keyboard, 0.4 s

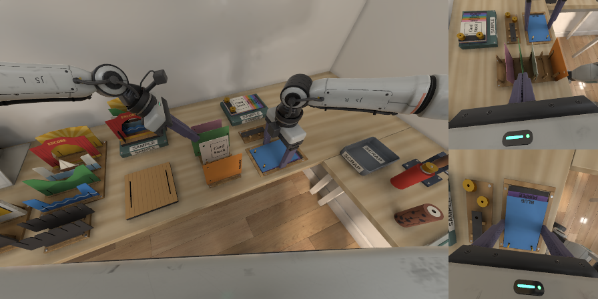R 182 485 340, 5 100 2, 37 0 -93, 100. L -97 404 346, 58 81 10, 35 -14 -93, 1. Base. Head -2 54. Camera 503, 0 81 59, 100 0 0

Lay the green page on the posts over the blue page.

R> z22 L> r1 x1
